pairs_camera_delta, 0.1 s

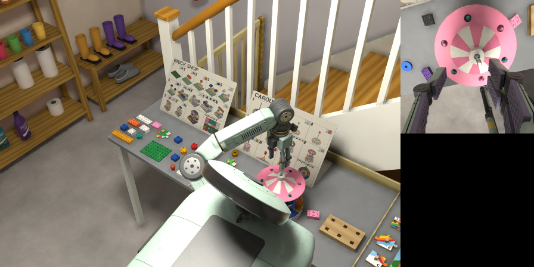R 299 101 1621, 7 73 68, 59 52 -62, 59. Base. Camera 1448, -6 -74 -67

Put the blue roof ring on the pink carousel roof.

position x=-31 y=-13 z=+16 rotation rx=-0.1 ry=-0.5 rz=-0.5 grip=+2
